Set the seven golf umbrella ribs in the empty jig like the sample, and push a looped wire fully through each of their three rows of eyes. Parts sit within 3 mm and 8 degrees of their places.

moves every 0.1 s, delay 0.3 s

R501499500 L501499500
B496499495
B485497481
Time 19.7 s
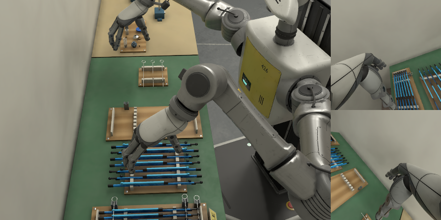C545 R471685519500600500406500466104t509490633i525612635m507613635r489613631e493671606 L493671383500600500594500535104t509510633i525388635m506387635r489387631e583666351

R502499502 B469494463
B456491447
B447490437
L502498503 B443490432
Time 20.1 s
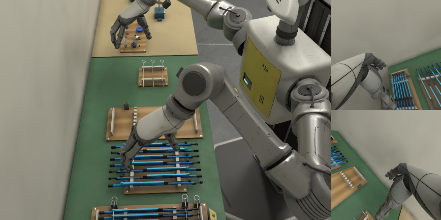C545 R474686524501600501405501469104t509490633i525612635m507613635r489613631e497671610 L491672388501600501595499531104t509510633i525388635m506387635r489387631e582666353

B445490435
B453491443
B465493457
B480496475
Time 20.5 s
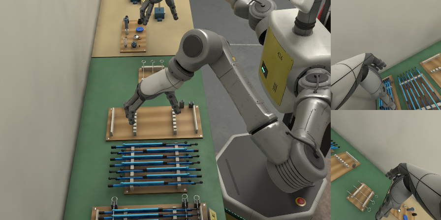C545 R501685560500600500401500486104t509490633i525612635m507613635r489613631e534671637 L494670423500600500599500514104t509510633i525388635m506387635r489387631e575666370

hold
hold
hold
hold
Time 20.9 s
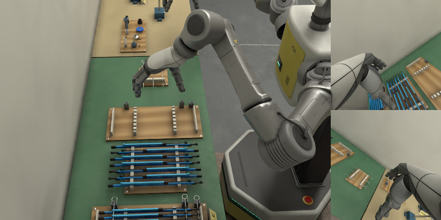C545 R518685578500600500400500496104t509490633i525612635m507613635r489613631e565671654 L497670442500600500600500504104t509510633i525388635m506387635r489387631e571667384

hold
hold
hold
hold
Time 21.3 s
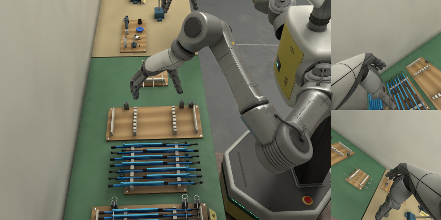C545 R517685577500600500400500496104t509490633i525612635m507613635r489613631e565671654 L496671441500600500600500504104t509510633i525388635m506387635r489387631e571666383

R501499500 L501499500
Lr500509501
Lr499540495
Li501500500r500566467
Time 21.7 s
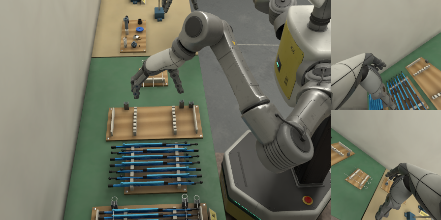C545 R517686577500600500400500496104t509490633i525612635m507613635r489613631e565671654 L496671441500600500600500504104t509510633i525388635m506387635r489387631e572666384

Lr500555446
Lr502526452
Lr501503474
Lr501500491
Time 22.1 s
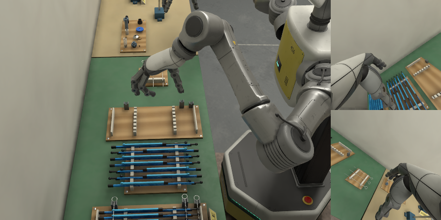C545 R518685577500600500400500496104t509490633i525612635m507613635r489613631e565671654 L496671441500600500600500504104t509510633i525388635m506387635r487445612e572666383

Lr500500496
Rm500499500 Lr500500498
Ri497500500m499484499r500491501
Ri494500500m498457486r499460495
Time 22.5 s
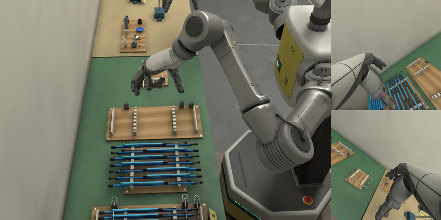C545 R518685577500600500400500496104t509490633i525612635m507613635r489613631e565671654 L496671441500600500600500504104t509510633i526388635m506387635r489457573e572666383

Ri493500499m500442461r500434467
Ri495500499m501455450r500445446
Rm502480462r502474452
Rr501496473
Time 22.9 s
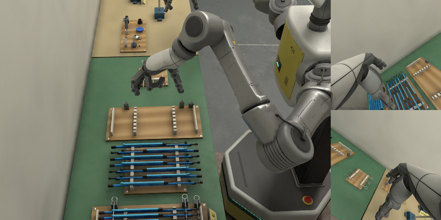C545 R518685577500600500400500496090t509490633i520612635m505579627r488584630e565671654 L496671441500600500600500504104t509510633i526388635m506387635r489457572e572666383

hold
Rr500501496
Rm500500499
hold
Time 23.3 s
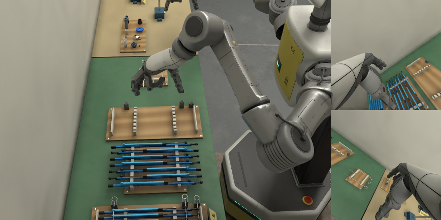C545 R518685577500600500400500496074t509490633i517612634m506547581r489543574e565671654 L496671441500600500600500504104t509510633i526388635m506387635r489457572e572666383

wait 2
R495507499499500500500t500503501i499493502 L501508501500507500500t500497501i500502501m500501500
R488516498498501500500t501507501i499490502 L499519502500515500500t501493501i500505501m500505500
R480526497497501500500t502510501i500488501 L497532503500524500500t501490501i500509501m500508500
R474533496496501500500t502510500i500489500 L496541505500531500500t502490500i500508499m500510500
R469539495495502500500t501509500i500490500 L496548506501536500500t501491499i500503498m500511500
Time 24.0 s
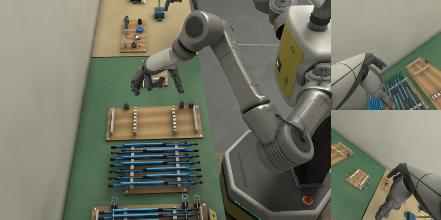C545 R517686577500600500400500496072t509490633i517611634m507547580r489544572e565672654 L496672441500600500600500501104t509510633i526388635m506388635r489457572e572667383

R467543495495502501500t502509500i500490500 L496552506501539500500t501491500m500511500
R465545495495502501500t502510500i500490500 L496554506501541500500t501491500i500503499m500511500
R465545495494502501500t502509500i500489500 L495554507501541500500t502490500i500507500m500510500
R465545496494502501500t502509500i500489500 L495553506501541500500t502490500i500510500m500511500
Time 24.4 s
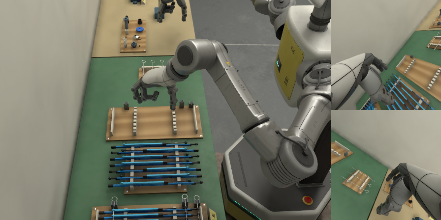C545 R508697576501600495400501498054t511502634i516597636m507547580r489544572e563680654 L495685443500600499594499467083t511498634i525400637m506397635r489457572e575677379

R465544496494502501500t502509500i500489500 L495554506500541501500t502490500i500510500m500511500
R467542496495502501500t501508500i500489500 L496551506500539501500t501491500i500510500m500511500
R471538496495502501500t501508500i500489500 L496545506500535500500t501491500i500511500m500511500
R477531496t501508500i500494500 L498535505500528500500t501491500i500511500m500511500
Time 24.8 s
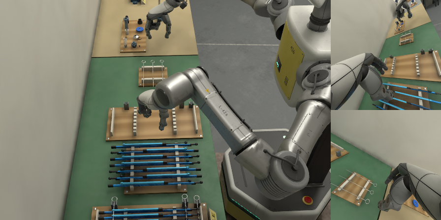C545 R492718573501599487400501501034t513514634i516581636m507547580r489544572e560692652 L492710446501600500556500417059t513485634i525407635m506413635r489457572e573690379

R483521498497501502500t501510500i500494500 L499525504500520500500t501491500i500511500m500511500
R492510499t502510500 L500513501500511501500t501491500i500511500m500505500
Rt500502499i500495499r500500499 L501504501t500497500i500511500m500504500
R501499499t500504499i501493498m500500497r500500497 Lt500497500i500506500
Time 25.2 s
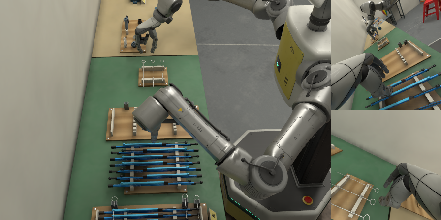C545 R479734571501598481400501503017t514525634i517569636m507547580r489544572e557702648 L490729448500600501509500400034t515474634i525421636m506427635r489457572e565702386

Rt500502500i500500499m500500501r501500500 L501499500t500500499i500501500
Ri500502501m500500501r500500501 Lt500494499i500502499m500503499r500500498
Rt500500501 Lt500499500i500502500m501500500r500500499
R501498501t500503499i500497499m500500499r500500499 L501498500t500501501i500501500m501500500
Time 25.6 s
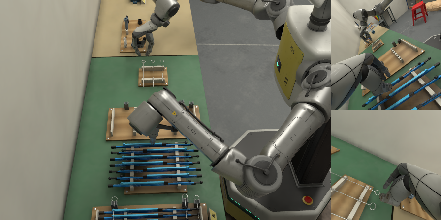C545 R477736571499598479400500503007t516532634i517563635m507547579r489544570e557704648 L490733449500600501499501400017t516467634i526433636m506434636r489457572e563704388

Rt500502500i499500500m500500501r500499500 L501498500499500500500t500498499i500503499m500502499r500500499
R502498500m500500501r500500501 Lt500499500i500501500m500499500r500500501
Ri500502501m500500501r500500501 Lm500499500
R501499500i500501500 Li500499501
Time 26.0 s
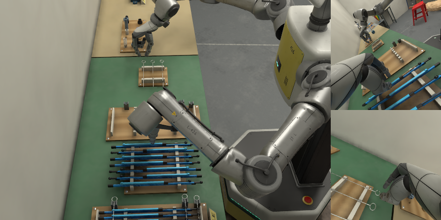C545 R477737571499598479400500503005t516534634i517564635m507547580r489544571e557704648 L490733449500600501500501400013t516465634i526435635m507435635r489457571e563704388

Rm500500499 Li500499500
L501503500
L500512500
L500516501
L501514500
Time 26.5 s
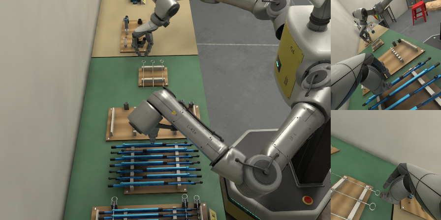C545 R477736571499598479400500503004t516536634i517565636m507547581r489543572e557704648 L490733448500600500500500400012t516464634i526435636m507435635r489457571e563703388

L501509500
L501505500
L501502500t500498500i500503500m500503500
Lt501496500i500505500m500505500
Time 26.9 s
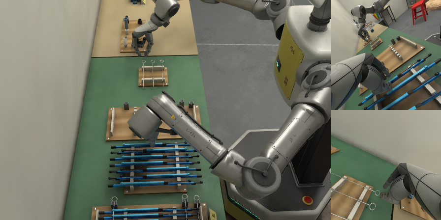C545 R477736571499598479400500503004t516536634i517565636m507547580r489543572e557704648 L490738449500600500500500400013t516464634i526435635m507435635r489457571e563706388

L501500499i500505500
Lt501496500i500505500m500505500
L501499500i500505500m500505500
Lt500501500i500502500m500505500
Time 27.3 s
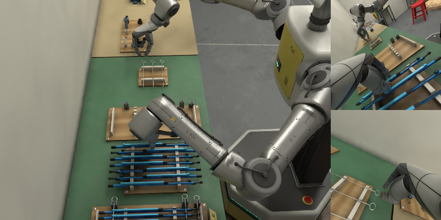C545 R477736571499598479400500503004t516536634i517565636m507547580r489543572e557704648 L490740448500600500500500400008t516462634i526437635m507438635r489457571e564707388

L501497500t500497499i499502499m499501499
L501493500t501492497i499503498m499501498r500500498e498496501
L501488500t501487496i499505498m499503498r500500497e497493501
L501483500t501489496m500504498r500500497e495490502
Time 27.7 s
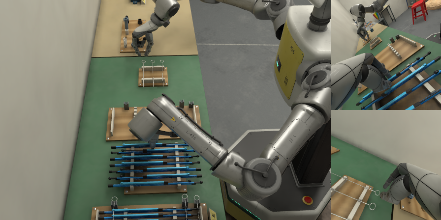C545 R477736571499598479400500503004t516536634i517565636m507547580r489543572e557704648 L490740448500600500500500400002t517461634i526442636m507442636r489457571e564707388

L501480499t501490497r500500497
L501478499t500491497m500505497r500500497
L501481510t500491497r500500497
L500485527t500491497r500500497
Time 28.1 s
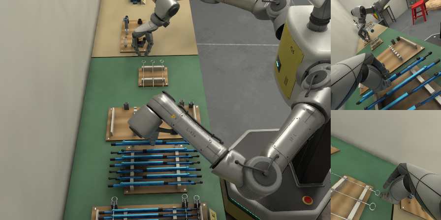C545 R477736571499598479400500503004t516536634i517565636m507547580r489543572e557704648 L490736448500600500500500400001t517458634i526441635m507441635r489457569e563704388

L499495541t500491497r500499497
L499508545501500500500t500491497i498506498r500499497
L500512535t500491497m499504498r500499497
L501508518t500491497r500499498
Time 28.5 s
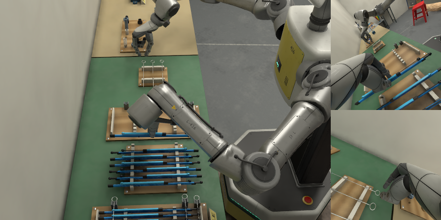C545 R477736571499598479400500503004t516536634i517565636m507547580r489543572e557704648 L490729453500600500500500400000t517458634i526442636m507442635r489457565e561701390

Lt500491497
Lt500491497r500498499
Lt500491497
L501503499503500499500t500491497
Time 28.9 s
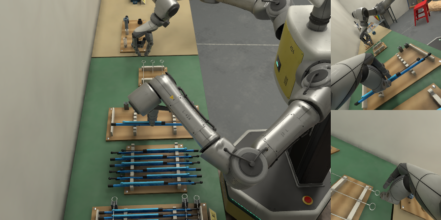C545 R477736571499598479400500503004t516536634i517565636m507547580r489543572e557704648 L489732467500600500500500400001t517458634i525442636m506442635r489455561e556704395

L501509498507500497500t500491497
L500513498508500497500t500491497
L500513498t500491497
L501510500t499491497
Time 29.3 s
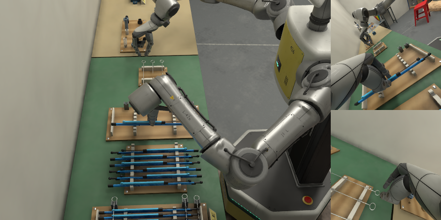C545 R477736571499598479400500503004t516536634i517565636m507547580r489543572e557704648 L489732467500600502500502400001t517458634i525442636m506442635r489453560e556705395

L502509500t499491497
L501507500t499491497
L501504500t499491497
L501501500t500495499i500503499m500502499
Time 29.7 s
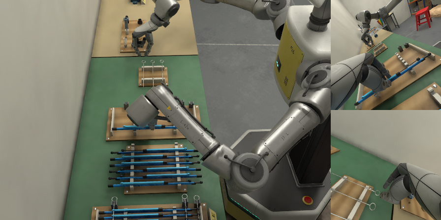C545 R477736571499598479400500503004t516536634i517565636m507547580r489543572e557704648 L489737466503600509500509400001t517458634i525442636m506442635r489453560e558709395

L501501500t500501500i500501500m500501500
Li500499500m500499500
hold
L501499500t500500499i500499500m500498500
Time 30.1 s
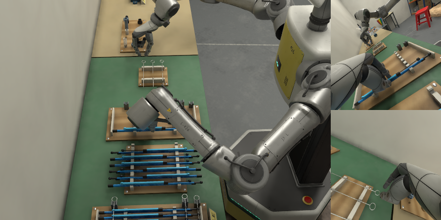C545 R477736571499598479400500503004t516536634i517565636m507547580r489543572e557704648 L489740466503600509500509400001t517459634i525442636m506442635r489453560e558711395

L501498500t500501500i500498500
Lt499503500i499496500m500497500
L501497500
L501496500i500496500m500497500r500502505
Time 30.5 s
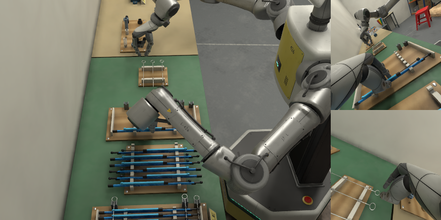C545 R477736571499598479400500503004t516536634i517565636m507547580r489543572e557704648 L489740466503600509500509400004t517460634i526440636m506440635r489453560e558711395

L501494500m500497500
L501491500r500501506
L501487500t500501501r500501506
L501486499500496500500r500501505e499491498
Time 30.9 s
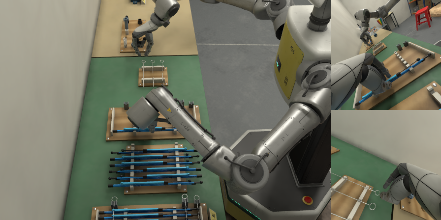C545 R477736571499598479400500503004t516536634i517565636m507547580r489543572e557704648 L489739466503600509500509400010t516463634i525436636m506437635r489454561e558710395

L502489497500490500500
L502493494500482500500r500501502
L503495493499475500500
L503496491499469500500
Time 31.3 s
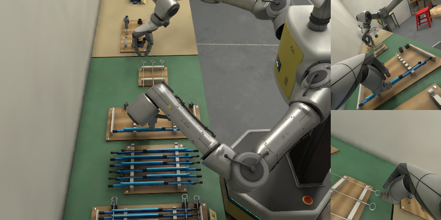C545 R477736571499598479400500503004t516536634i517565636m507547580r489543572e557704648 L489735466503600509502509400013t516464634i525435636m506435635r489456570e558708394

L504496490499465500500
L503497490499462500500
L503496490499462500500
L503497490499462500500
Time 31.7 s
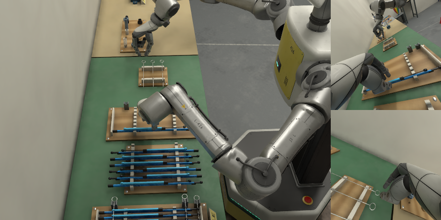C545 R477736571499598479400500503004t516536634i517565636m507547580r489543572e557704648 L490733464501600508534507406013t516464635i525435636m506435635r489457571e565706387

L503497490499461500500
L503498491499461500500
L503498491499461500500
L502498491499462499500
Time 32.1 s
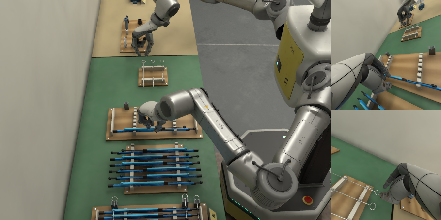C545 R477736571499598479400500503004t516536634i517565636m507547580r489543572e557704648 L490732459497600505577505436013t516464635i525435636m506435635r489457571e573704381

L502499490499461499500
L502499490499461498500
L502500490499461498500
L502499490499462498500e476497519
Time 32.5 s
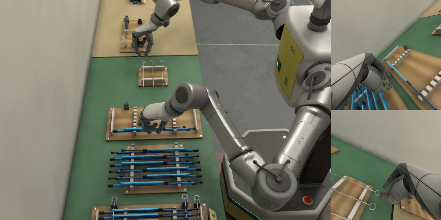C545 R477736571499598479400500503004t516536634i517565636m507547580r489543572e557704648 L491731456495600503598505479013t516464635i525435636m506435635r489457571e572706382

L503500490499462498500e477481516
L503500490499461498500e478469514
L502500489499461498500e478467516
Re498505497 L502500490500462498500e481460517
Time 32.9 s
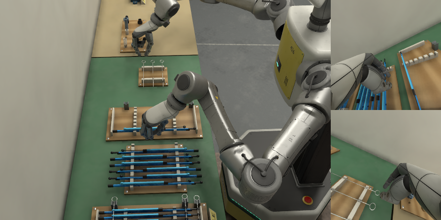C545 R477736571499598479400500503004t516536634i517565636m507547580r489543572e557704648 L492731451496600501592503539013t516464635i525435636m506435635r489457571e564707388

Re498506497 L502500490500461498500e482450516
L502500489500462498500e485450517
L502500489500465498500e488457517
L503501491500470499500e490469516
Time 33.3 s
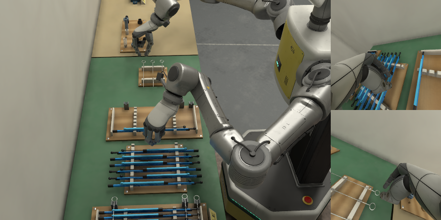C545 R477736571499598479400500503004t516536634i517565636m507547580r489543572e557704648 L492732447498600500559501581013t516464635i525435636m506435635r489457571e556694393

L502502494500477499500e493479512
L501502496500486499500e494488510
L501501498500494500500
L502500500500498500500
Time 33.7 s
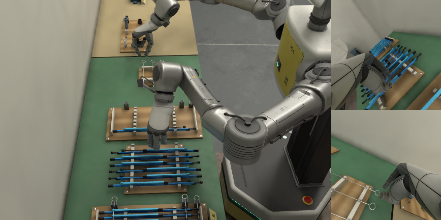C545 R477736571499598479400500503004t516536634i517565636m507547580r489543572e557705647 L493732443500600500518500598013t516464635i525435636m506435635r489457571e552676399

L501499500
hold
L500504500e499501501
L501511500e498498503
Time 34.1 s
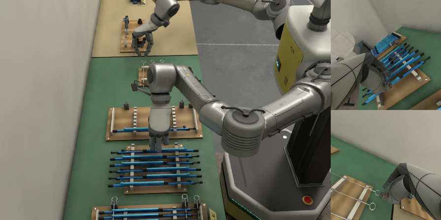C545 R477736571499598479400500503004t516536634i517565636m507547580r489543572e557705647 L493733442500600500500500600013t516464635i525435636m506435635r489457571e551673401

L501514500e498495504
L501512500e498495504
L501509500e498495504
Le499494503
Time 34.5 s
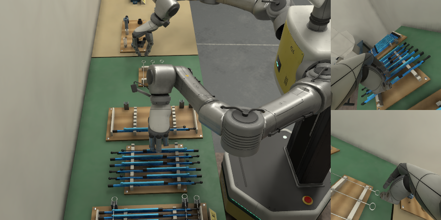C545 R477736571499598479400500503004t516536634i517565636m507547580r489543572e557705648 L493735442500600500500500600013t516464635i525435636m506435635r489457571e551672402

L501502499t501495500i500505500m501502501
L501502498501500500500t501494500i500506500m501503501e500494502
Lt501494500i500507500m500503501e500493502
Lt501495500i500507500m500503501e500492503
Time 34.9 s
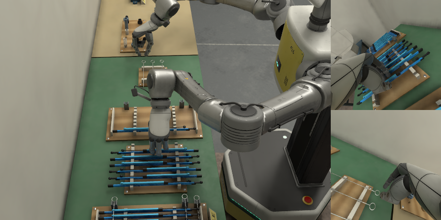C545 R477736571499598479400500503004t516536634i517565636m507547580r489543572e557705648 L493739442500600500500500600012t516464635i525435636m506436634r489457571e550669403

Lt500498499i500502499m500499500
Lt501494497i499503497m500501499r500499499
L501499500t501489496i499505497m500502498r500500497
L501494500t501487496i499506498m500503499r500500497e500492503
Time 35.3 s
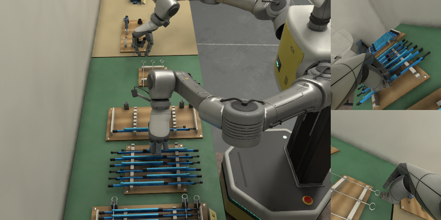C545 R477736571499598479400500503004t516536634i517565636m507547580r489543572e557705647 L493739442500600500500500600002t517459635i526441637m507441635r489457571e550666404

L501489499t501489497r500500497e501484505
L501482500t501490496m499504498r500500497e502478507
L501479500t501490496i498507497r500500497e503476508
L501478500t501490497r500500497e504477507
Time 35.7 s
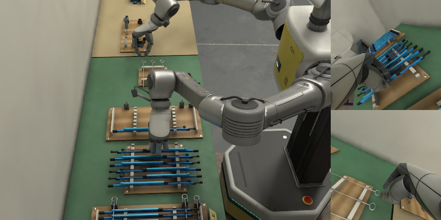C545 R477736571499598479400500503004t516536634i517565636m507547580r489543572e557705647 L493739442500600501500499600001t517458634i526441636m507441634r489457569e551665404

L501482500500503500500t501490497r500499497
L500488502500509500500t501489497r500499497
L500494505500518500500t501489496i499506498r500499497
L500496508500526500500t501489496
